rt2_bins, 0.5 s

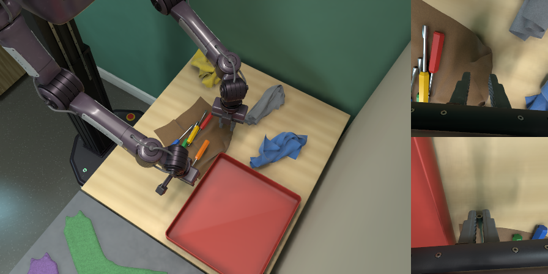R 512 -140 827, 1 16 -99, -100 -4 -2, 9. L 535 95 859, -1 -2 -100, 97 24 -1, 28. Base. Camera 799 -510 1957, -24 42 -88, 85 53 2

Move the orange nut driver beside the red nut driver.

0 128 128 128 128 128 128 255 128 125 114 132 127 96 189 128 128 128
